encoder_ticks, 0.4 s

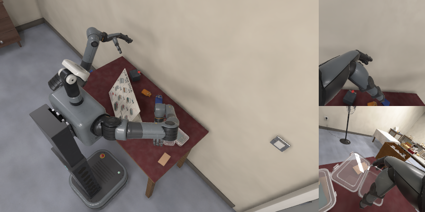R joints 72 68 -102 95 -92 95 14, 402 -332 115, 6 -18 -98, -86 -52 4, 96, tips 16 -14 121, 29 109 122, 6 108 124, -18 109 120. L joints 31 26 13 128 51 -91 57, 572 199 507, 25 -75 -62, -97 -19 -16, 96, tips 17 13 122, 29 -106 123, 6 -107 125, -18 -107 121. Torso joints 747. Base. Camera -212 -679 1476, 48 32 -81, 66 -74 10
2873,2819,893,3124,1001,3125,2207,96,16,-14,121,29,109,122,6,108,124,-18,109,120,2400,2349,2199,3506,2628,1016,2698,96,17,13,122,29,-106,123,6,-107,125,-18,-107,121,747,0,0,2048

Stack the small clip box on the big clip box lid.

2929,2828,872,3077,825,3061,1867,91,17,11,126,28,94,126,6,101,125,-18,105,121,2400,2349,2199,3506,2628,1016,2698,96,17,13,122,29,-106,124,6,-107,125,-18,-107,121,747,0,0,2048
